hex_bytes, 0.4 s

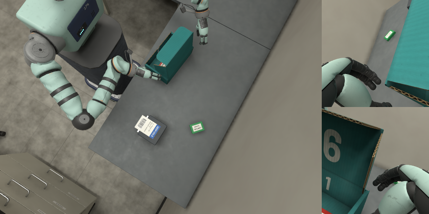R -39 968 339, 50 83 26, 78 -29 -56, 63, tips 13 2 105, 18 77 105, 3 77 105. L 190 895 492, 5 100 -4, -31 5 95, 34, tips 12 -16 104, 18 -62 105, 4 -62 106. Base. Camera 1888, 0 99 16, 100 0 0

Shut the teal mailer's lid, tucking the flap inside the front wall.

8137DB7E47F68017FA37380080080080080080080080080081A8247E48097F88009458008008008008008008008008007F6802801
